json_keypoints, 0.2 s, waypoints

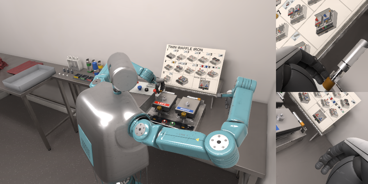R 493 -343 292, 0 0 -100, 77 64 0, 34, tips 15 22 125, 23 71 126, 6 71 125. L 495 188 147, 10 2 -99, -95 -30 -10, 24, tips 15 -27 124, 24 -66 125, 6 -67 126. Base. Camera -252 -741 909, 43 72 -54, 82 -56 -9
{"right": {"points": [492.7, -342.9, 412.0, 472.3, -360.5, 292.0, 513.9, -325.6, 292.1], "thumb": [15.4, 21.8, 124.5], "index": [23.5, 71.0, 126.0], "middle": [6.4, 71.3, 125.4]}, "left": {"points": [482.9, 185.3, 266.3, 473.7, 181.1, 144.7, 515.8, 194.4, 149.1], "thumb": [14.9, -27.1, 124.1], "index": [23.6, -66.3, 125.2], "middle": [6.4, -66.7, 125.8]}, "base": [0.0, 0.0, 0.000]}

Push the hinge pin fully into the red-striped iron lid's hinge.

{"right": {"points": [492.7, -342.9, 412.0, 472.3, -360.6, 292.0, 514.0, -325.6, 292.1], "thumb": [15.5, 21.7, 124.5], "middle": [6.4, 71.2, 125.4]}, "left": {"points": [480.9, 189.9, 266.3, 471.4, 185.7, 144.7, 513.9, 199.1, 149.1], "thumb": [14.7, -27.2, 124.1], "index": [23.6, -66.4, 125.2], "middle": [6.3, -66.8, 125.8]}, "base": [0.1, -0.2, 0.000]}
